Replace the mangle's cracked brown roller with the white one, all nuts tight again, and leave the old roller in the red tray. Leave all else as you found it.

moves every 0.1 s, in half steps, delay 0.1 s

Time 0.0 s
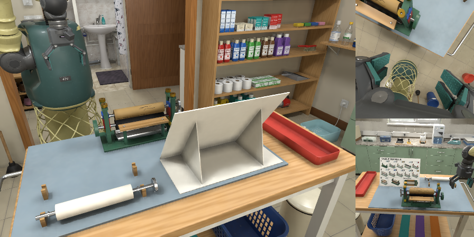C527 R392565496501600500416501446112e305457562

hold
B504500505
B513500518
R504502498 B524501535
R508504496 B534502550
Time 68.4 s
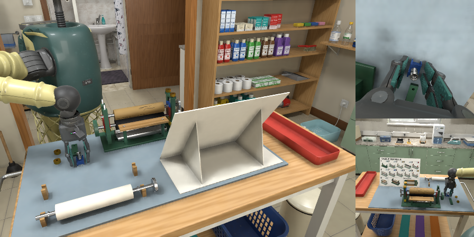C527 R412633439501600500408500460042e295550430

hold
R502464501
R502426501500502500500
R502394501500512500500e488470511
R502382501500524500500e490466512
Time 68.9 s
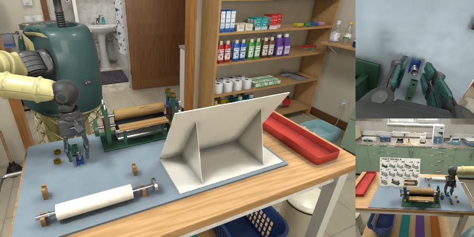C527 R413625439501600500408501461042e294547431

R504374501500532500500e496458515
R509370505499538502500e506450515
R529376524499544502500e531438516
R555390546500548500500e555426518
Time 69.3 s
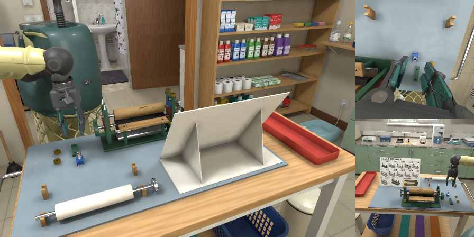C527 R414596440501600499401501486042e295535435

R581426565500548500500e584424518
R596456578499546502500e603428521
R604480585500542500500e613434524
R605494586500540500500e613442527
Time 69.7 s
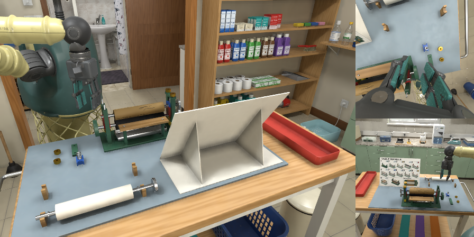C527 R431581455500600499402500521042e315520440

R606500589501538498500e618448531
R606502589501538498500e617456535
R607502587501538498500e617460541
R607500587500538497500e616464548
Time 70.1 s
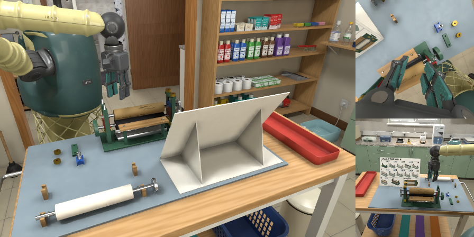C527 R453581474500600499412500548042e340509448

R607500587498538499500e617468554
R607502587498536499500e614472560
R607502587500536497500e612476566
R604502585500536497500e607480572
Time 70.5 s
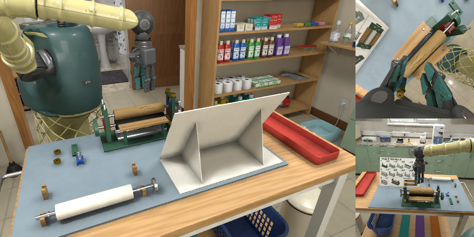C527 R472581490499600499426500568042e359504458

R586508572500532497500e589470580
R567516557501524498500e568460584
R535514530500512497500e536466559
R512510507500504497500e511478530
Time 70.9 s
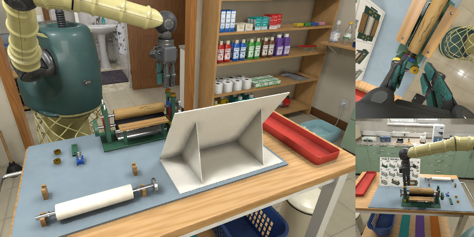C527 R492583508499600499445500583042e380496478

Re499484517
Re497486516
hold
hold
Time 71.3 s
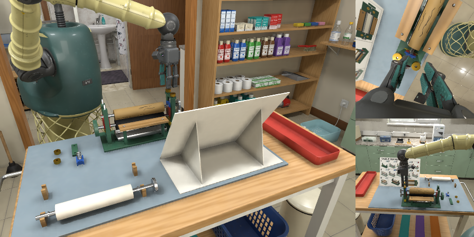C527 R492584508500600499445501584042e380493482

hold
hold
R500500500
hold
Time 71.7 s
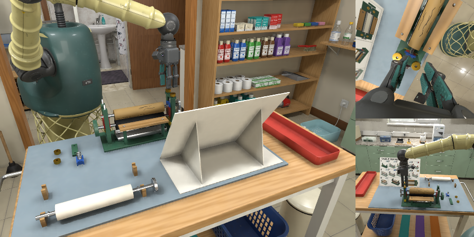C527 R492584508500600499445501584042e380493482

hold
R498502499
hold
hold
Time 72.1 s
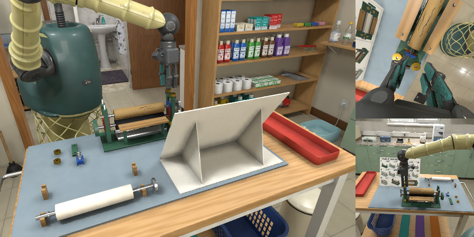C527 R492584507500600499445501584042e380494481

hold
R497512503500500500495e503488515
R496526505e507480529
R496530505e508484528
R499524502e507490519
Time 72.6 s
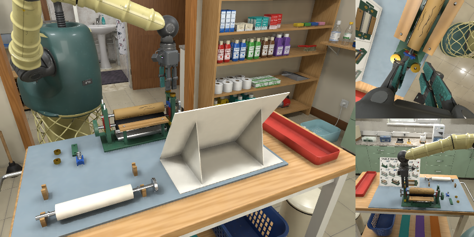C527 R492587508500600499445501584037e380491484

R498514499e504494511
hold
hold
R502498501500500500475
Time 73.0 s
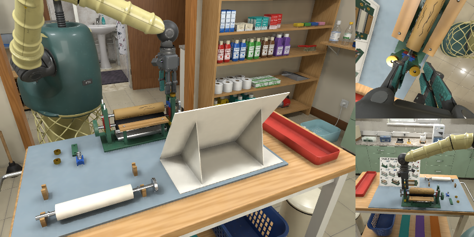C527 R492591508500600499445501584037e381490487

R500500500e501496508
Re501490514
hold
hold
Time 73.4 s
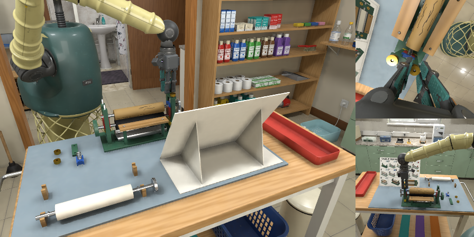C527 R492591508500600499445501584020e382489489

hold
R500500500500466500500
R502500501500430500505e498528462
R502500501500406500500
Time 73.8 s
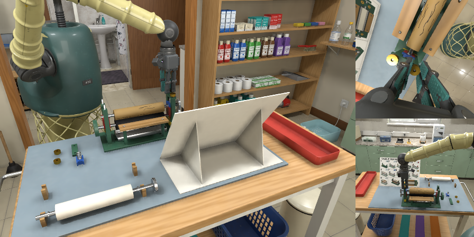C527 R492591508500600499438501578020e382490488

R502500501502394501500e495548441
R502500501502386501500
R502500501503384500500e498554441
R502500501503386500500e499554445
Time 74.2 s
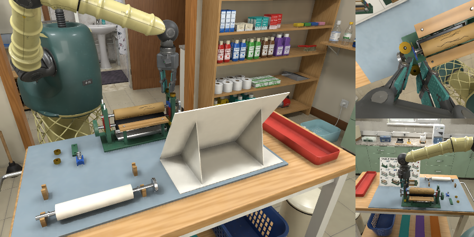C527 R492590508501600499400501503020e381501474

R502500501502390501500e501554452
R502500501502390501500
R502500501502390501500e502548463
R502500501502390501500
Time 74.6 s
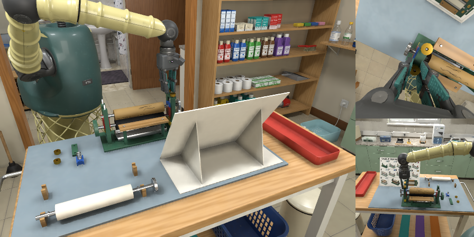C527 R492590508501600499430500428020e381511465

R502500501503392500500e503548469
R500500503503392500500e504548470
R500500503503390500500e505546473
R500500503502390501500e507542477
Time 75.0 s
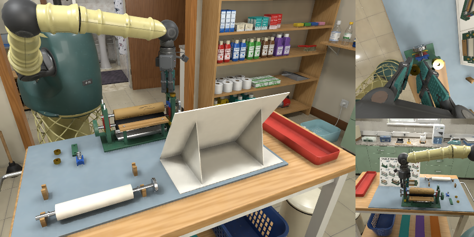C527 R492590508501600500504500400020e382521459

R500500503502392501500
R500500503502394501500e507540482
R500500503502394501500
R502500501502394501500e507538485
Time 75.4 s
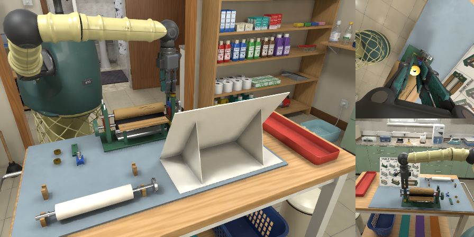C527 R492590508500600500574500433020e384528456

R502500501502394501500
R502500501502396501500e507534488
R503500503502396501500e509536489
R503500503502396501500
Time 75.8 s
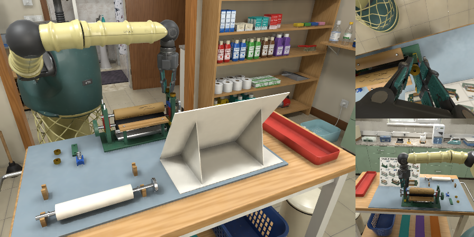C527 R492590508500600500600500496020e385533454

R503500503502396501500e509530492
R503500503502396501500
R503500503502394501500e508530494
R503500503500416500514
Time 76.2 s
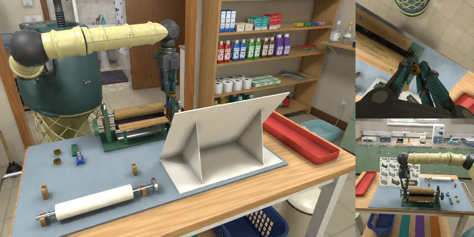C527 R492590508499600500568501573020e387541452

R503500503500454500513
R502500504500484500500
hold
hold
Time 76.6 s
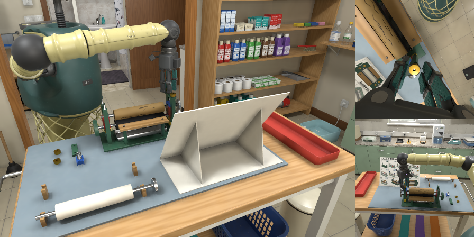C527 R492590508499600499542501591033e387542452

hold
R500500500
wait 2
R500500500500542500500e497494500
R500500500500586500500e496486502
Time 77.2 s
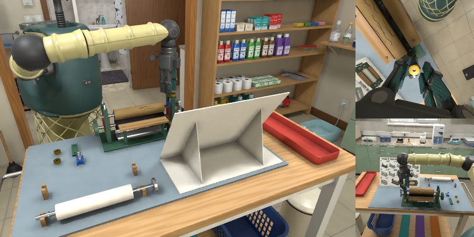C527 R492590508499600499553501585033e387542452

R499498502500604500500
R499498502498604499500e492474506
R500500503498604499500
R500500500500606500500e494474508
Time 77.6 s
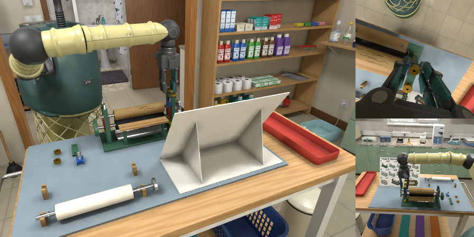C527 R492591508499600500597501524033e386536453

R500498500500604500500
R500498500498604499500e492472509
R500498500498604499500
R500500500500606500500e493468512
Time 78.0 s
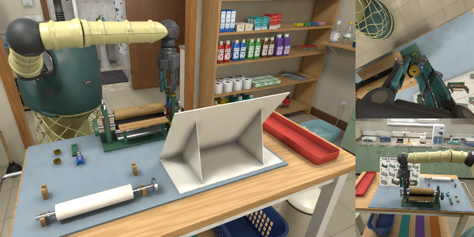C527 R492590508499600501586501449033e384530455

R500500500500608500500e493468512
R499500502498610499500e493466515
R500498500498610499500
R500498500500610500500e493460520
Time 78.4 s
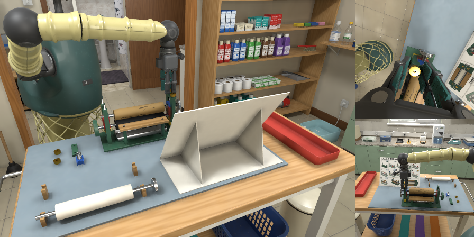C527 R492591508500600501532500405033e383524458

R500498500500610500500e496462520
R500500500498608499500e496460523
R500498500498608499500
R499498502498610499500e496458530
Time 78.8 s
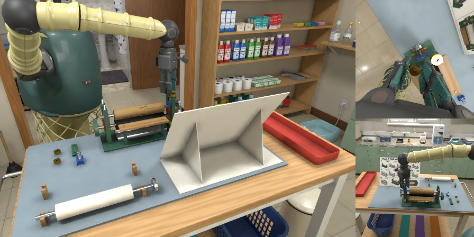C527 R492591508501600500445501417033e382513464

R500498500500610500500
R500500500500608500500e499456536
R500498500498612499500e499454541
R499498502498612499500
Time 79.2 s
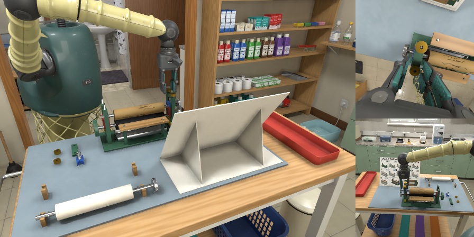C527 R492590508501600500403500474033e381506470

R500498500500614500500e502452551
R500498500500614500485e504454551
R500500500498588499500
R500500500498544499500
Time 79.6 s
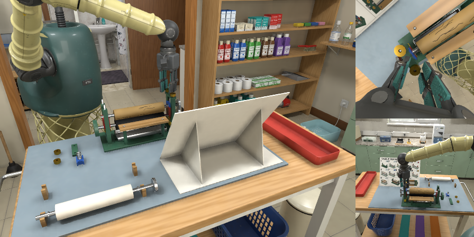C527 R492590508500600499419501558020e381493483

R500498500500484500500e499510489
R500498500500426500500
R500498500500394500497e497546445
R502498501502384501500
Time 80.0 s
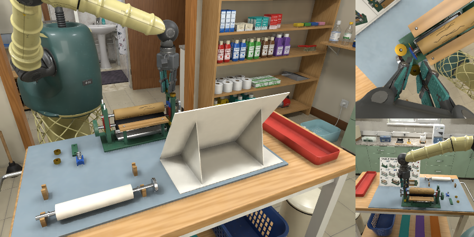C527 R492590508501600499402501522020e381498477

R502498501502386501500e500554448
R502500501503386500500
R502500501503388500500e500552456
R502500501502388501500e502550460
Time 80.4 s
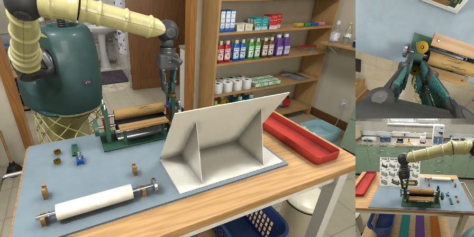C527 R492590508501600500413500451020e381506469

R502500501502390501500
R502500501503390500500e503546469
R502500501503390500500e503550469
R502500501501390498500e505548473
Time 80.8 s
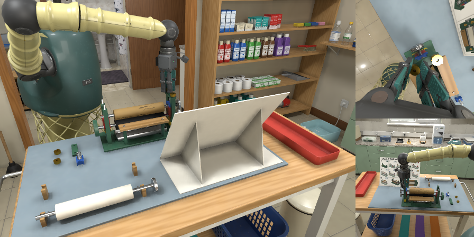C527 R492590508500600500485501401020e382518461

R500500503500388500500e505544475
R500498503502388501500
R500498503502390501500e507538482
R500498503503392500500
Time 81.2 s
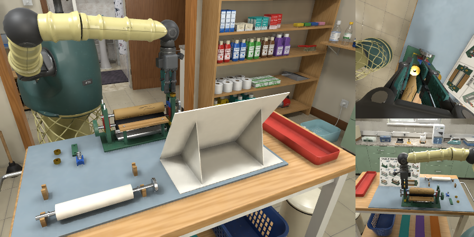C527 R492590508500600500554501416020e383524457

R500498503503392500500e507540482
R500498503502394501500
R502500504502394501500e507536488
R502500504503394500500
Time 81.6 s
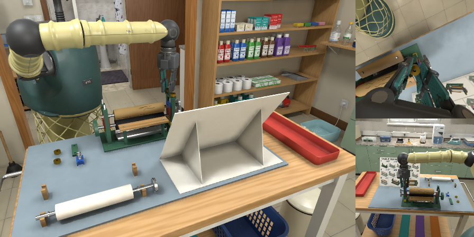C527 R492590508499600500599501489020e385533454

R502500504503394500500e506534490
R500500503500396500500e508532491
R502498504500396500500
R503498503502394501500e506528492
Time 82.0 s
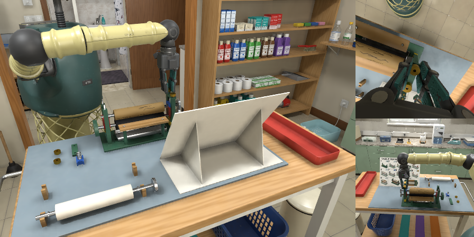C527 R492590508499600499584501555020e386538452

R503498503502408501513
R503498503503444500500
R502500504501476498500
Re501508498
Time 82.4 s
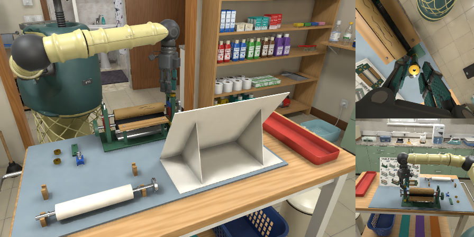C527 R492590508499600500542501591033e387542451

R500500500
hold
hold
hold
hold
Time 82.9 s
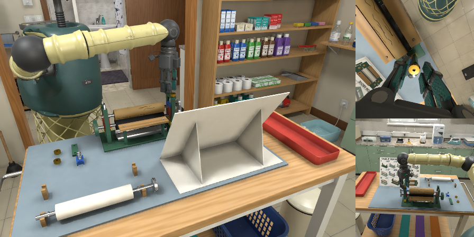C527 R492590508500600500542500591033e387543451

R500500500500544500500e499492502
R500500500500586500500
R499498502500604500500e495474506
R499498502500606500500
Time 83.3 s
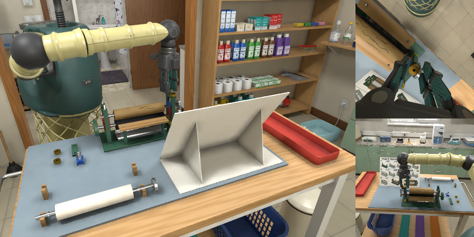C527 R492590508499600500581501559033e386539452

R500500500500604500500e494474508
R500500500498604499500e494476508
R500500500498604499500
R499498502500604500500e494470510
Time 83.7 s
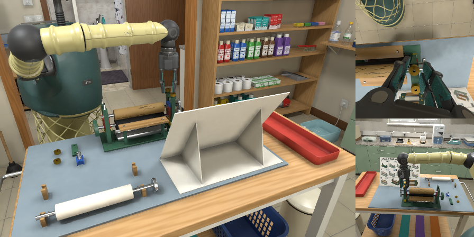C527 R492590508500600500600500495033e385535453

R499498502500606500500
R500500500500606500500e495470512
R500498500500608500500
R500498500500608500500e493466515
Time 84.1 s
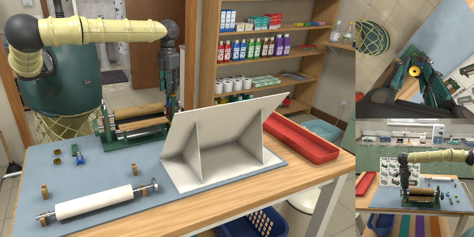C527 R492590508500600501559501419033e383526457

R500498500498608499500e494466516
R500500500498608499500
R500500500500610500500e495460522
R499498502500610500500e496462523
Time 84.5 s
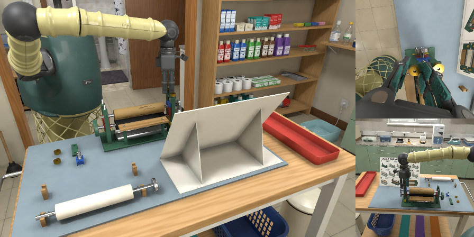C527 R492590508501600501492501400033e382520460

R500498500498608499500e497460526
R500498500498608499500
R500498500500610500500e497456534
R500498500500610500500e499458536
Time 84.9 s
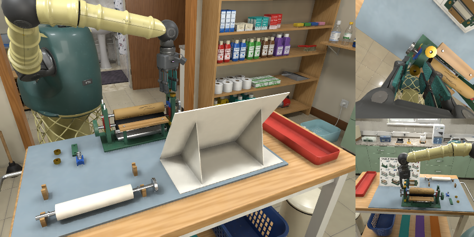C527 R492590508501600500422501438033e381511465

R500500500500610500500e499456538
R500500500498614499500e500452544
R499498502498614499500
R499498502498614499485e502450554
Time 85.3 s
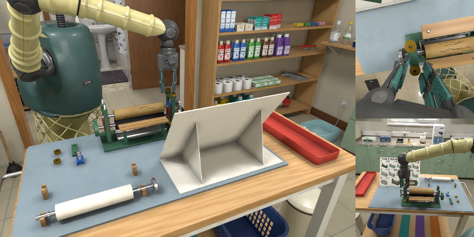C527 R492590508501600499404501526033e381498477

R500498500500588500500
R500500500500544500500
R500500500500484500500e499508489
R500500500500428500500e497532461
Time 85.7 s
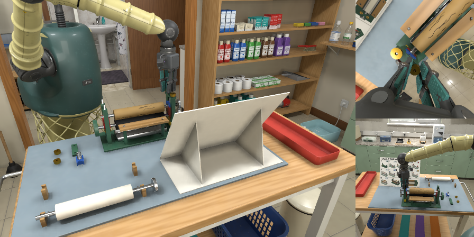C527 R492590508500600499421501561020e381494482

R500500500500394500497e497546448
R500500500500384500500e498552446
R502500501502386501500
R502500501502386501500e502550454
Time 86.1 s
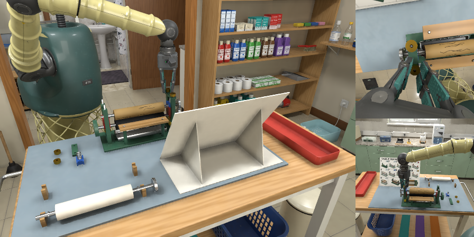C527 R492590508501600499402500480020e381504471

R502500501503388500500
R502500501503390500500e501550462
R502500501502390501500e504552464
R502500501502390501500
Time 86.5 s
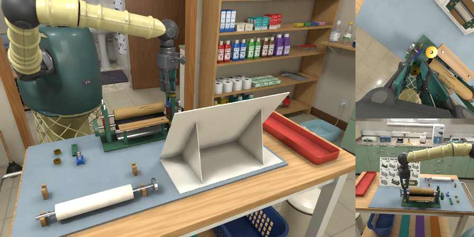C527 R492590508501600500439500421020e381511465

R502500501503388500500e503544471
R502500501501388498500e505548473
R502500501501390498500
R502500501502392501500e507540480
